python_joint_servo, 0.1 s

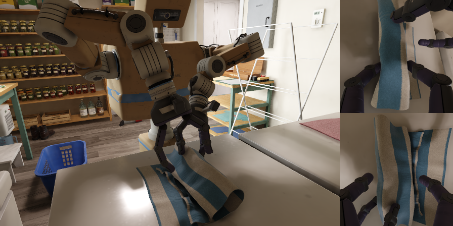R joints 124 27 -119 92 -55 13 -98, 527 -189 86, 34 20 -92, -18 -94 -28, 81, tips 0 -49 146, 0 48 147. L joints 105 -7 -107 90 -36 -28 -85, 470 -151 58, 54 -58 -61, -14 -78 61, 33, tips 0 24 146, 0 -26 147. Torso joints 403. Base. Camera 889 -436 332, -83 46 -30, 49 87 -3
right.servo_j([2.166, 0.465, -2.074, 1.603, -0.957, 0.233, -1.710])
right.gripper.move(0.081)
right.move_thumb(0.000, -0.049, 0.146)
right.move_index(0.000, 0.048, 0.147)
left.servo_j([1.825, -0.114, -1.869, 1.569, -0.628, -0.494, -1.489])
left.gripper.move(0.033)
left.move_thumb(0.000, 0.024, 0.146)
left.move_index(0.000, -0.026, 0.147)
torso.move(0.403)
base.move(0.000, 0.000, 0.000)

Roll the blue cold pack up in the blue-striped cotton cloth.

right.servo_j([2.185, 0.205, -2.155, 1.322, -1.096, 0.417, -1.812])
left.servo_j([1.874, -0.214, -1.850, 1.481, -0.768, -0.429, -1.457])
left.gripper.move(0.018)
left.move_thumb(0.000, 0.011, 0.142)
left.move_index(0.000, -0.004, 0.139)
